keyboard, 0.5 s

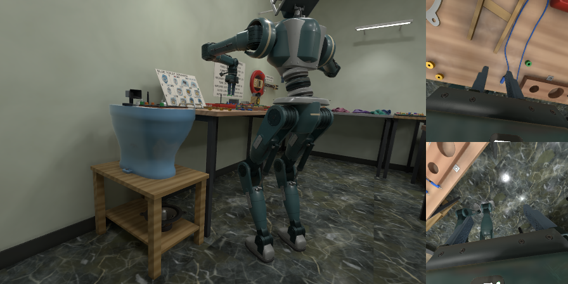R 548 -177 1618, 0 100 -1, 91 0 42, 110. L 127 -72 1580, 0 100 -1, 60 1 80, 37. Base. Camera 846, 1 18 98, 100 -5 0

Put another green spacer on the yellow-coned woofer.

L> d53 f21 w80
